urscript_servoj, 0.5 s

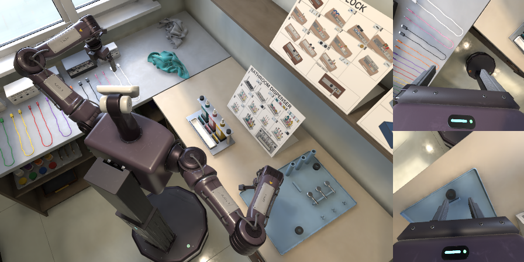R joints 86 123 -111 124 -67 -11 -33, 193 -477 879, 1 0 -100, 86 52 1, 48. L joints -2 136 1 104 -74 44 112, 399 442 1181, 0 0 -100, 0 -100 0, 110. Torso joints 768. Base. Camera -271 -475 2190, 44 28 -86, 44 -89 -6
servoj([1.5003, 2.1387, -1.9457, 2.1600, -1.1713, -0.1993, -0.5717]) # right
rq_move(145) # right
servoj([-0.0316, 2.3785, 0.0187, 1.8140, -1.2985, 0.7716, 1.9475]) # left
rq_move(0) # left
set_torso([0.768])
set_base([0.000, 0.000, 0.0000])

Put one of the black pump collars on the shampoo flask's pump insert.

servoj([1.4816, 2.1233, -2.0845, 2.0454, -1.0117, -0.2144, -0.7219]) # right
servoj([-0.0328, 2.3772, 0.0182, 1.8150, -1.2975, 0.7699, 1.9487]) # left
set_base([0.000, 0.000, 0.0002])
